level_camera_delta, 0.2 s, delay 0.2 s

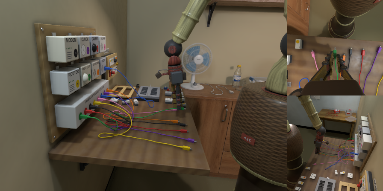R 186 330 879, 19 98 0, 2 0 -100, 11. Base. Camera 405, 1 31 95, 100 -4 0

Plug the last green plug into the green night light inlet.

R451396488500462499489 B500500500
